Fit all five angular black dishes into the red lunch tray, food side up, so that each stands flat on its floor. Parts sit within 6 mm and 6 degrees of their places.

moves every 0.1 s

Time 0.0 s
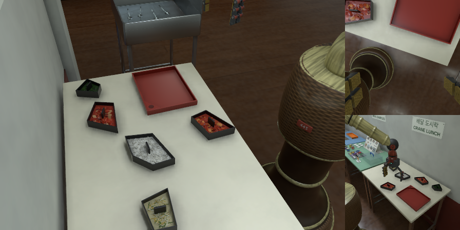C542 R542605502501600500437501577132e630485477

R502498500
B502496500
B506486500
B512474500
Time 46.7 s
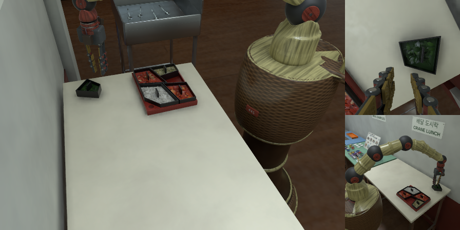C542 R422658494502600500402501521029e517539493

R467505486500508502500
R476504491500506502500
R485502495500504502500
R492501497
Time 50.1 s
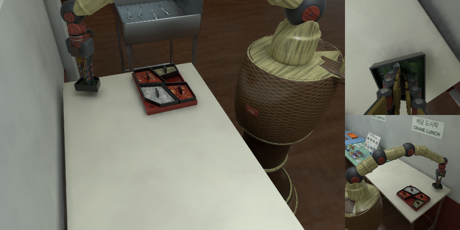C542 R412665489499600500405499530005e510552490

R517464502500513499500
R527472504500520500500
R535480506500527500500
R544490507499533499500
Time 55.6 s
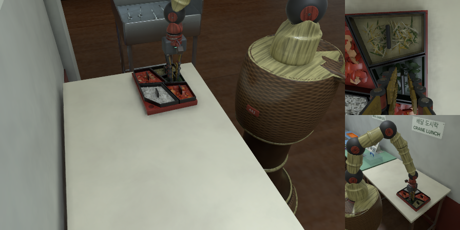C542 R501673507500600499594500533023e550511500

hold
hold
hold
R501495500
R501490500
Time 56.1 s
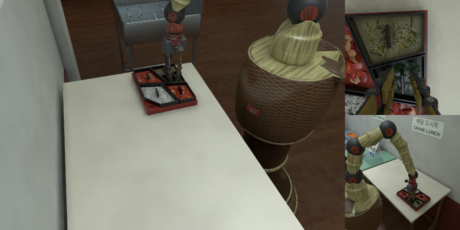C542 R501673507500600499594500533029e550511500

R501481500
R502471500
R504462499500500500537
R508456499
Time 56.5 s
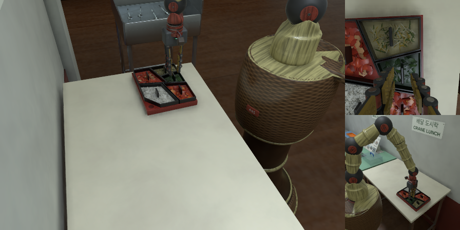C542 R501662507499600500594501533029e558504499

R511455498
R515456498500500499500
R517461498
R516466498
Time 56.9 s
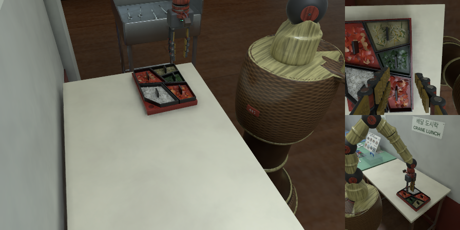C542 R507644506499600500594501533048e574494497

R514475498
R510483499
R506490500
hold
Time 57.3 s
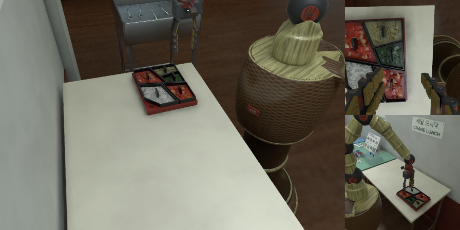C542 R511636506500600500594500533066e582490495

hold
hold
hold
hold
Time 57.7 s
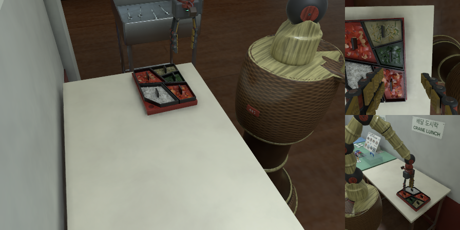C542 R511636506500600500594500533066e582490495

hold
hold
hold
hold
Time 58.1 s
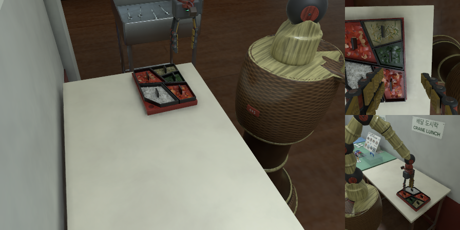C542 R511636506500600500594500533066e582490495

hold
hold
hold
hold
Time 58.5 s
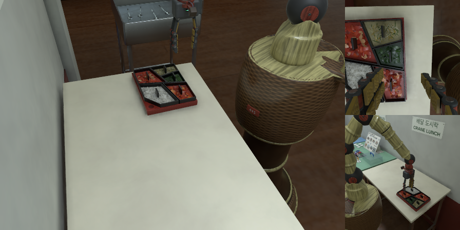C542 R511636506500600500594500533066e582490495

done
